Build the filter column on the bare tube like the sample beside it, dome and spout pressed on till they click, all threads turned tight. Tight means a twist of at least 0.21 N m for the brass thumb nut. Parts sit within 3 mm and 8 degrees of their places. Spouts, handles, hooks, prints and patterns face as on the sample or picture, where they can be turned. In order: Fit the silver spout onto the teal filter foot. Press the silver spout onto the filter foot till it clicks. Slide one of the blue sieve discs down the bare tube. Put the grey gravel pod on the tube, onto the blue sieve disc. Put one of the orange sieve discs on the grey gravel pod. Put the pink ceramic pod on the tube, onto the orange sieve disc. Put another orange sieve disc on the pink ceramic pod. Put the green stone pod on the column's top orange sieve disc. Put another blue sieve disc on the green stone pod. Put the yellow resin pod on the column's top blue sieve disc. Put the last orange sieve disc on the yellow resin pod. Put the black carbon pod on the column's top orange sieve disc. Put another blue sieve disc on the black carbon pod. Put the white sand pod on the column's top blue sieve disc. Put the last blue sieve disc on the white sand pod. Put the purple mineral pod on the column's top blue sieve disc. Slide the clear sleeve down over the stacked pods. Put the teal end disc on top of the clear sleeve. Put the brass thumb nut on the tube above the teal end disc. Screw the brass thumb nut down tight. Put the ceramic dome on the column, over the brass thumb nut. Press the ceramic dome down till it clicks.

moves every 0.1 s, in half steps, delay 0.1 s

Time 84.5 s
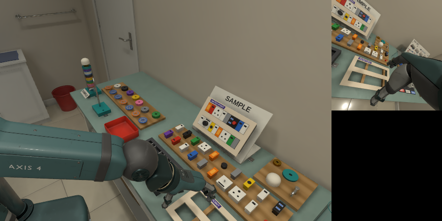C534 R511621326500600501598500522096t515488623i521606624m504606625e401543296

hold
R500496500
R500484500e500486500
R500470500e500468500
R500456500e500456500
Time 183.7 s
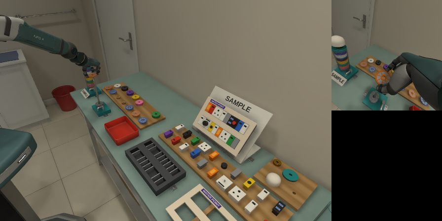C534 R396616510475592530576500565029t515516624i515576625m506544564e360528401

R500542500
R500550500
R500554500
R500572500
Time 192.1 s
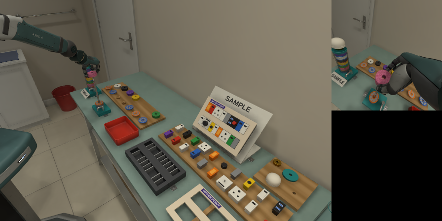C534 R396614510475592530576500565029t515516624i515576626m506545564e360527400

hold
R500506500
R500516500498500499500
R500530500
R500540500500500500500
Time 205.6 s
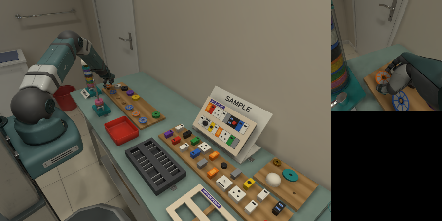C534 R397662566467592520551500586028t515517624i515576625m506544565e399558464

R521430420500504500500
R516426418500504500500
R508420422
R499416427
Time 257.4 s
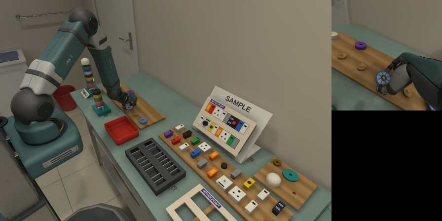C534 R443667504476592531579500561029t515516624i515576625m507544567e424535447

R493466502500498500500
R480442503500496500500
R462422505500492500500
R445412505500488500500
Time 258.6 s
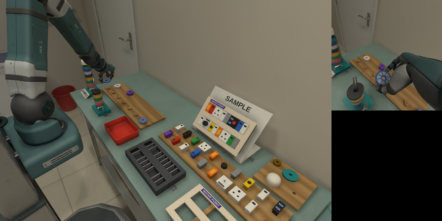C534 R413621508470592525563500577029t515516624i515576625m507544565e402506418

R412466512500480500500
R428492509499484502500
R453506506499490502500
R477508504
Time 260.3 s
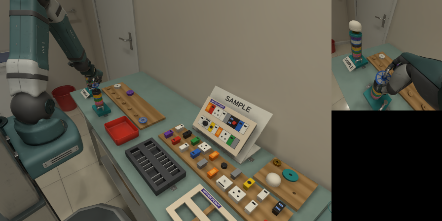C534 R396634511467592520553500585029t515516624i515576625m507544565e398511428

R501520498t500502500i500498500
Rt500499500i500501500m500500501
Rt500497500i500503500m500500501
Rt500496500i500504500
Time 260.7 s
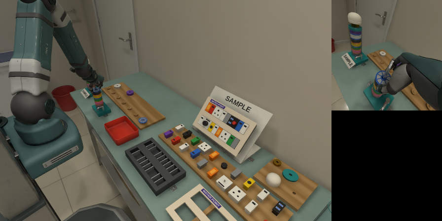C534 R396640511467592520553500585030t515515625i515577625m507544565e398514433

hold
Rt500499500m500500503
Rm500499506
Rm500500506
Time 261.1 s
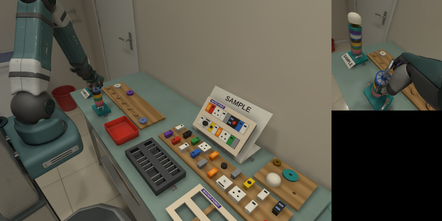C534 R396640511467592520553500585035t515512625i515581625m507544566e398514433

R500500500m500500505
hold
Rm500500502
hold
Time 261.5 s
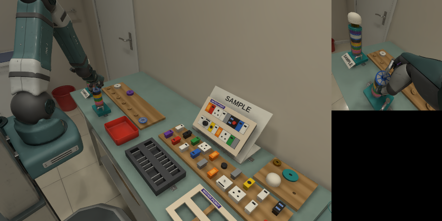C534 R396640511467592520553500585035t515512625i515581625m507544573e398514433

R500498500t500498500i500502500
R500492500
R504482500
R527474502500506500500
R553472507500512500500
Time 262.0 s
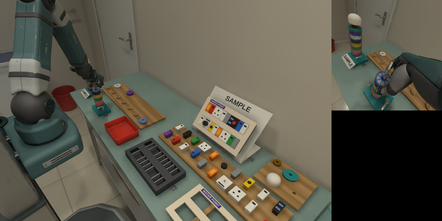C534 R396638511467592520553500585037t515511624i515582625m507544574e398514432

R572484529500516500500
R578500553500516500500
R565520578
R544534593501504498500
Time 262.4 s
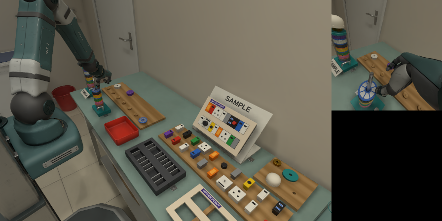C534 R411635518469592524561500579037t515511624i515583625m507544574e404516435

R522544600
R507548601500498500500
R496548603500496500500
R490548601503496499500
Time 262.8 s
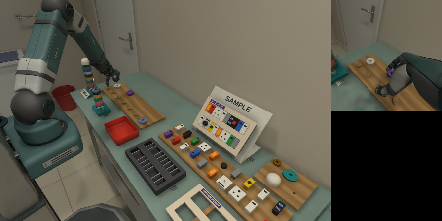C534 R415643536469592523561501579037t515511624i515583625m507544574e406527446

R487550602503494499500
R487550602
R487548602502496501500
R490546596502496501500
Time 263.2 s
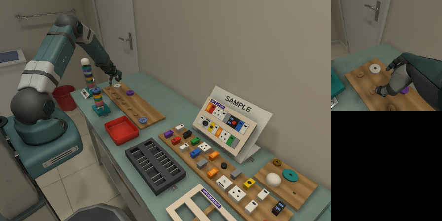C534 R412654560468592522558501581037t515511624i515583625m507544574e405550461

R494540574
R498530551
R499516525
hold
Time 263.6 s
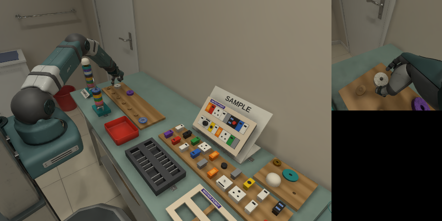C534 R412661573468592521557501582037t515511624i515583625m507544574e405563465

hold
R501500498
hold
hold
R500512500
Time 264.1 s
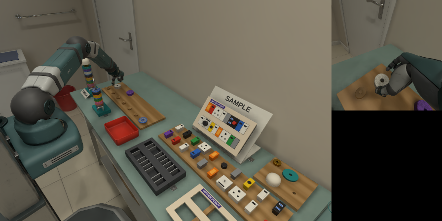C534 R412662574468592522557500582037t515511624i515583625m507544574e405565465

R500526500t501500500i501500500
R500532500t501505500i501496500m500500499
R500526500t500503500i500498500m499500500
R500516500t500504500i500496500
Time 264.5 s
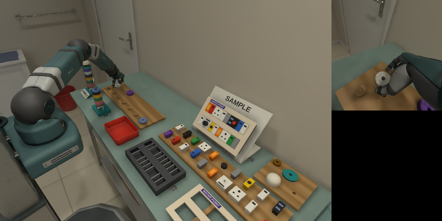C534 R412666574468592522557500582036t515511625i515582625m507544574e405568466

Rt499500500i499500500m500500501
Rt500499500i500501500
Rt500504500i500495500
hold
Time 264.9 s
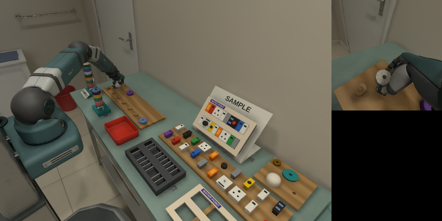C534 R411668575468592522557500582033t515514625i515580625m506544574e405570466

Rt500505500
Rt500502500
Rt501506499i501494499m500500497
Rt500508499i501492499
Rt500509499i501491499m500500497
Rm500500497
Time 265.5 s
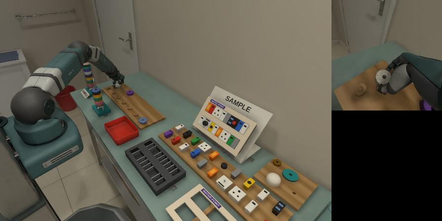C534 R412668575468592522557500582028t515516624i515576625m506544572e405570466

Rm500500497
Rm500500497
hold
R501498498m500500497
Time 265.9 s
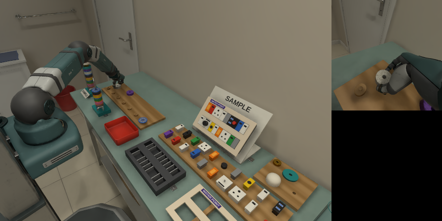C534 R412668575468592522557500582028t515516625i515576625m506544568e405570466

R501492498
R501480498
R497460486t501509499m500500497
R492442469
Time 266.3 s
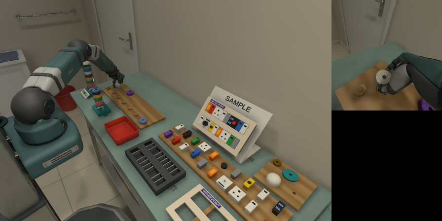C534 R412666574468592522557500582028t515516625i515576625m506544566e405568466

R487430448500498500500
R485426432m500501499
R483428425
R482430423500498500500
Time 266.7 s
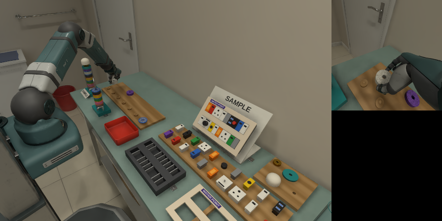C534 R409652563468592522557500582028t515517625i515576626m506544563e404549461

R480430422
R479428424498498499500
R481426425
R481426427498498499500
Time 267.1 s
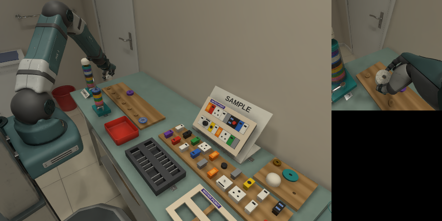C534 R405637547468592523556499583029t515517625i515576626m506545563e402530449

R481426427
R482424429498498499500
R481426427
R479432424497498501500
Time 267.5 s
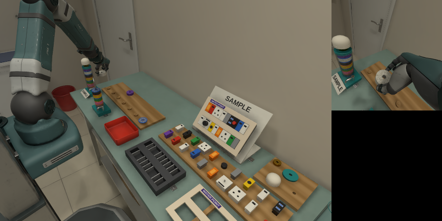C534 R402621532468592522555499584029t515517625i515576626m506545563e399515434

R478450415498496499500
R477470412
R481490431
R487502455497498501500
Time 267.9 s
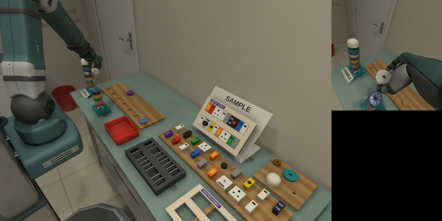C534 R397613515467592521553499585029t515517625i515576626m506545563e397505416

R493508478
hold
hold
hold
R500508500
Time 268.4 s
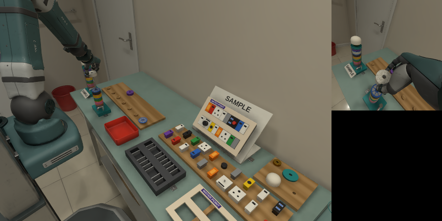C534 R396613510467592520553500585029t515517625i515576626m506545563e396503412

R500518500
R500530500
R500540500
R501546498
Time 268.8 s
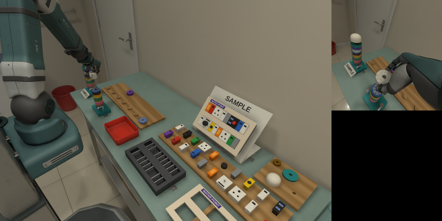C534 R396619510467592520553500585029t515517625i515576626m506545563e397505417

R500548500
R500560500
R500568500
R500558500
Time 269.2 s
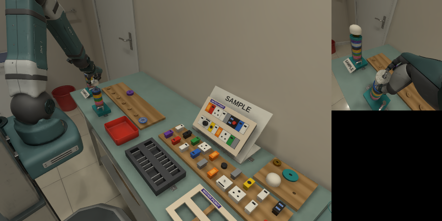C534 R396632510467592520552501585029t515517625i515576626m506545563e397510426

R501538498t501506499i501494499
R501518498t500502500i500498500
Rt500499500i500501500
Rt500497500i500503500
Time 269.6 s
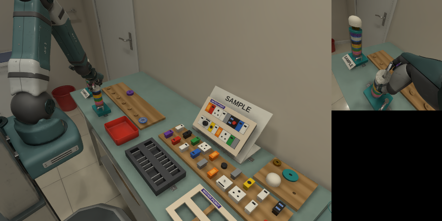C534 R396637510467592520552500585029t515516625i515577626m506545563e398513430

Rt500495500i500504500
Rt500496500
Rt500498500i500502500m500499504
Rm500500506
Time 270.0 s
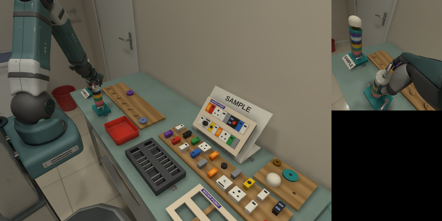C534 R396637510467592520552500585036t515512625i515581626m506545563e398513430

Rm500500506
Rm500500506
Rm500499505
Rm500499504
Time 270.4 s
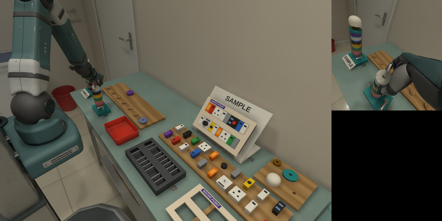C534 R396637510467592520552500585036t515512625i515581626m506544571e398513430

hold
Rt500499500i500502500m500500501
R500492500
R504486500
R516488491502504501500t500499500
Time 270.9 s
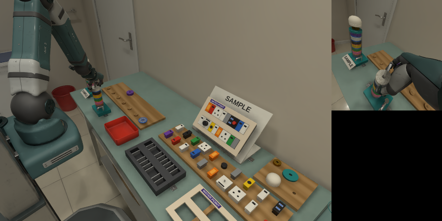C534 R396636510467592520552500585036t515511625i515582626m506543574e398512430

R535498481502508501500
R559514467500514500500
R578526457500518500500
R587532451500522500500
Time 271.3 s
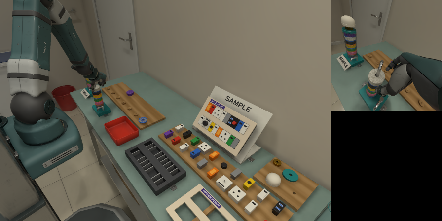C534 R402636507468592523557500582037t515511625i515583626m506543574e400511428

R591534451500524500500
R591534451500524500500
R591536451498524499500
R591536451498524499500
